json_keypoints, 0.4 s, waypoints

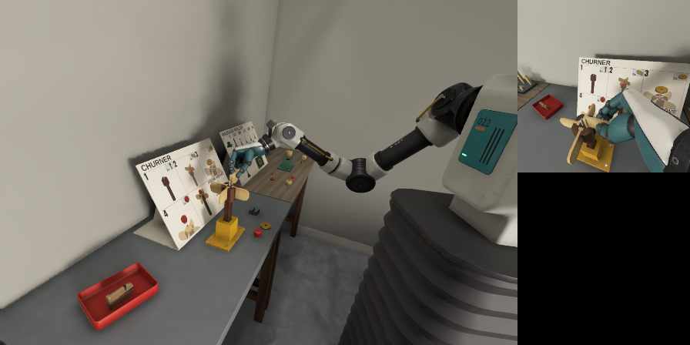R 579 -286 233, 20 61 -77, 96 -28 2, 1, tips 15 38 124, 24 54 125, 7 54 125, -10 43 56, -22 42 51. Base. Camera 475 472 563, 3 -92 -38, -99 -8 11
{"arm": {"points": [555.7, -359.2, 325.2, 569.1, -282.8, 233.0, 589.7, -288.8, 233.5], "thumb": [15.0, 37.7, 124.1], "index": [23.5, 54.0, 125.4], "middle": [6.5, 54.4, 125.1], "ring": [-10.3, 43.2, 56.0], "little": [-22.1, 42.2, 50.8]}, "base": [0.0, 0.0, 0.000]}

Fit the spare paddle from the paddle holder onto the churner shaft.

{"arm": {"points": [555.9, -359.3, 296.2, 570.0, -283.1, 204.1, 589.2, -288.7, 204.6], "thumb": [16.1, 49.4, 119.8], "index": [22.8, 48.1, 122.9], "middle": [6.0, 48.6, 122.3], "ring": [-10.6, 42.7, 55.8], "little": [-21.7, 42.2, 50.7]}, "base": [-0.1, -0.1, 0.000]}
